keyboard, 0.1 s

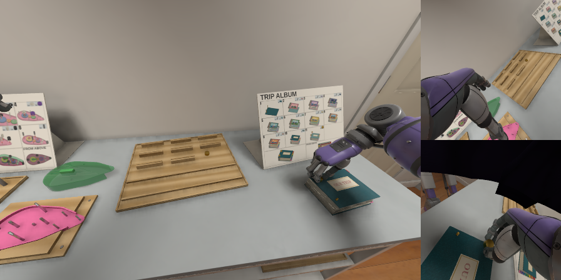R 364 384 316, 0 100 0, -99 0 -10, 14, tips 15 33 123, 24 62 124, 5 63 125, -10 43 56. L -344 91 160, 0 100 0, -16 0 -99, 96, tips 15 12 123, 21 -106 124, 4 -106 125, -13 -107 122. Base. Head 9 36. Camera 453, 0 59 80, 100 0 0

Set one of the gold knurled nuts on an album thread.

R> f1 x14
